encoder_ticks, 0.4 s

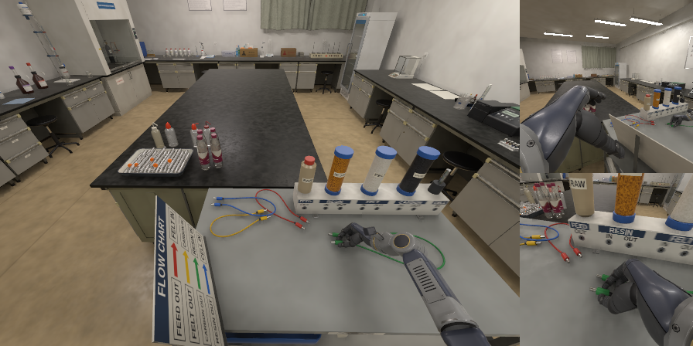R joints 65 40 -69 63 76 -48 -9, 566 -306 22, 5 54 -84, 99 -10 0, 2, tips 16 35 124, 16 59 125, 7 44 66, -9 41 58, -21 40 53. L joints 100 55 -17 91 120 -108 0, 262 442 451, 36 -71 -61, -87 0 -50, 96, tips 15 12 123, 21 -106 124, 4 -106 125, -13 -107 122, -28 -104 102. Torso joints 750. Base. Head 0 38. Camera 119 1 704, 79 0 -61, 1 -100 0
2791,2503,1264,2763,2913,1504,1946,2,16,35,124,16,59,125,7,44,66,-9,41,58,-21,40,53,3190,2675,1852,3081,3412,815,2052,96,15,12,123,21,-106,124,4,-106,125,-13,-107,122,-28,-104,102,750,0,0,2048,2052,2478

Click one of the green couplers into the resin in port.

2821,2528,1256,2860,2854,1468,2073,0,17,47,120,17,48,121,7,45,63,-10,42,56,-21,41,51,3190,2676,1853,3081,3412,815,2053,96,15,12,123,21,-106,124,4,-106,125,-13,-107,122,-28,-104,102,750,0,0,2048,2052,2478
